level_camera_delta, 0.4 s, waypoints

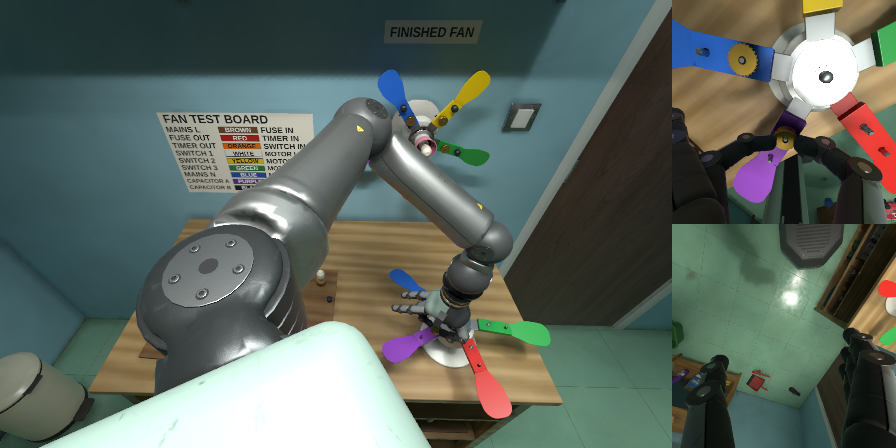R 538 333 -120, 0 100 0, -44 0 90, 126, tips 0 -75 145, 23 74 147, 0 74 147, -23 74 147. L 236 668 354, -4 100 5, 75 6 -66, 17, tips 0 19 129, 23 -103 128, 0 -15 129, -23 -101 131. Base. Head 64 42. Camera 785, 0 67 74, 100 0 0

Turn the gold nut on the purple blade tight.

R500500501500500500500 L501502502501604501485t500486492i500500500m500520488r500498499 B500500500
